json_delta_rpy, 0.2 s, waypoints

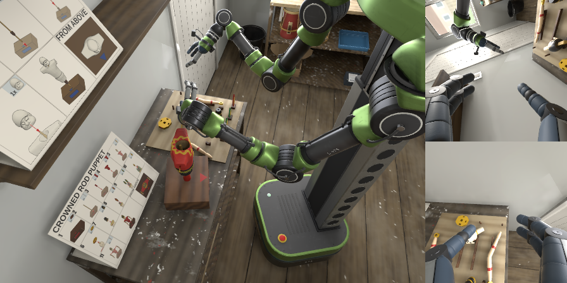R 520 -540 1018, 68 -19 -71, -26 -96 0, 70, tips 0 -44 145, 12 43 147, -12 43 147. L 563 -209 1105, -2 -99 -16, 43 14 -89, 74, tips 0 46 146, 12 -45 147, -12 -45 147. Base. Camera 560 616 1877, -7 -60 -80, -99 15 -4

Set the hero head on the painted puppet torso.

{"right": {"position": {"x": 0.0, "y": 0.1, "z": -0.1}, "grip": 0.56, "thumb": {"thumb_x": 0.0, "thumb_y": -0.3, "thumb_z": 0.0}, "index": {"index_x": 0.0, "index_y": 0.6, "index_z": -0.1}, "middle": {"middle_x": 0.0, "middle_y": 0.3, "middle_z": 0.0}}, "left": {"position": {"x": 5.8, "y": -49.4, "z": -32.7}, "rotation": {"roll": 10.1, "pitch": -14.0, "yaw": -5.3}, "thumb": {"thumb_x": 0.0, "thumb_y": 0.2, "thumb_z": 0.0}, "index": {"index_x": 0.0, "index_y": -0.7, "index_z": 0.0}, "middle": {"middle_x": 0.0, "middle_y": -0.7, "middle_z": 0.0}}, "base": {"forward": 0.0, "left": 0.1, "turn_left": 0.0}}
